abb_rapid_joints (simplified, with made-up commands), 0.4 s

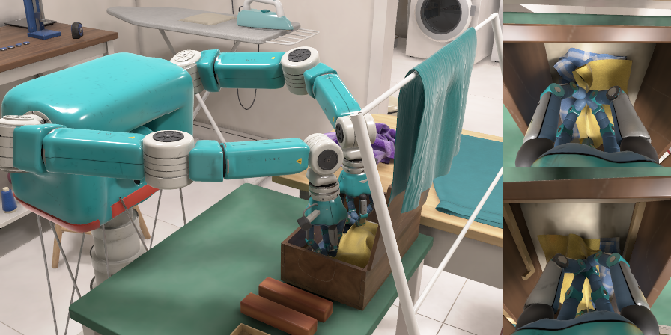R joints 99 5 -77 32 88 -83 -87, 606 12 48, 13 -1 -99, -69 72 -9, 0, tips 0 -2 115, 9 0 120, 0 4 127, -6 0 128. L joints 98 36 -92 63 -78 75 90, 607 152 48, 9 0 -100, 71 70 6, 1, tips 0 5 118, 11 0 116, 0 -10 120, -6 0 120. Torso joints 317. Base. Camera 1025 -934 737, -48 76 -44, 85 53 -1
T_ROB_R: MoveAbsJ [98.7,5.3,-77.0,32.0,88.0,-82.6,-87.5], v10, fine, tool0;
T_ROB_R: g_MoveTo 0.0;
T_ROB_R: Set_thumb [0.0,-1.8,115.0];
T_ROB_R: Set_index [8.9,0.0,119.5];
T_ROB_R: Set_middle [0.0,3.5,126.9];
T_ROB_R: Set_ring [-5.6,0.0,127.6];
T_ROB_L: MoveAbsJ [98.3,35.9,-91.7,63.1,-78.2,75.1,89.8], v10, fine, tool0;
T_ROB_L: g_MoveTo 1.0;
T_ROB_L: Set_thumb [0.0,4.9,117.8];
T_ROB_L: Set_index [11.2,0.0,116.4];
T_ROB_L: Set_middle [0.0,-9.5,119.9];
T_ROB_L: Set_ring [-6.1,0.0,119.9];
Set_torso [317.4];
Set_base [0.0,0.0,0.0];

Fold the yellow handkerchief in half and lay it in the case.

T_ROB_R: MoveAbsJ [97.5,5.4,-77.9,33.0,85.8,-79.1,-86.4], v40, fine, tool0;
T_ROB_R: Set_thumb [0.0,12.6,102.2];
T_ROB_R: Set_index [-23.7,0.0,86.9];
T_ROB_R: Set_middle [0.0,-47.1,70.0];
T_ROB_R: Set_ring [47.7,0.0,70.5];
T_ROB_L: MoveAbsJ [97.3,34.5,-92.3,61.1,-79.9,72.9,89.3], v50, fine, tool0;
T_ROB_L: g_MoveTo 0.0;
T_ROB_L: Set_thumb [0.0,-16.0,100.4];
T_ROB_L: Set_index [-13.7,0.0,96.9];
T_ROB_L: Set_middle [0.0,26.3,85.6];
T_ROB_L: Set_ring [28.9,0.0,83.8];
